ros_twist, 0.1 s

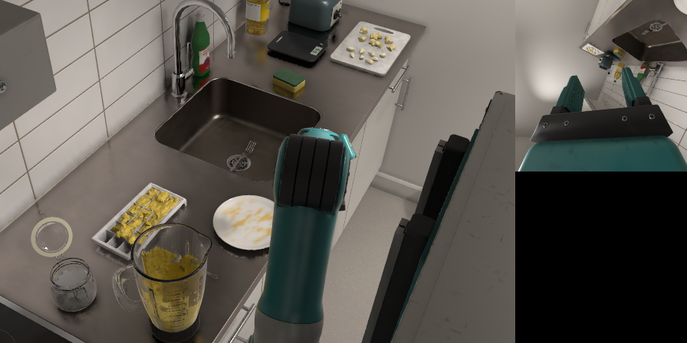R 342 -564 320, 12 -79 -61, 72 49 -49, 62. Camera 65 390 1148, 32 -67 -67, -88 -47 5

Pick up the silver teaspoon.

twist: {linear: {x: 0.110, y: 0.062, z: -0.139}, angular: {x: 0.56, y: -1.14, z: -0.47}}
gripper: {position: 0.059}
